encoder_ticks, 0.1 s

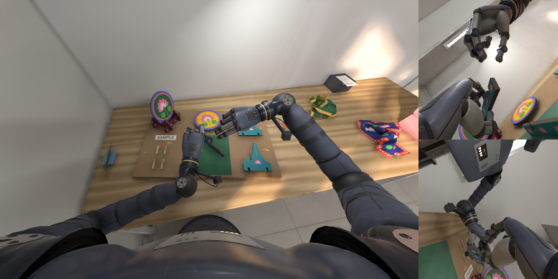R joints 37 38 -35 104 122 -74 -91, 427 -49 219, 7 70 -71, -55 62 56, 22, tips 15 28 124, 24 65 126, 7 65 125, -10 40 66, -21 40 59. L joints 14 27 -64 123 -64 -64 66, 476 41 152, 85 3 -53, -53 22 -82, 15, tips 17 -25 107, 17 -64 109, 6 -45 62, -10 -42 56, -22 -42 51. Torso joints 715. Camera 122 0 615, 58 0 -82, 0 -100 0
2463,2476,1647,3226,3433,1201,1014,22,15,28,124,24,65,126,7,65,125,-10,40,66,-21,40,59,2203,2355,1315,3444,1319,1314,2804,15,17,-25,107,17,-64,109,6,-45,62,-10,-42,56,-22,-42,51,715

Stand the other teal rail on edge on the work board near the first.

2461,2464,1641,3215,3427,1201,1006,22,15,28,124,23,66,126,7,65,125,-10,40,66,-21,40,59,2203,2356,1316,3445,1320,1314,2804,0,16,-28,105,19,-55,104,6,-45,62,-10,-42,57,-21,-41,51,714
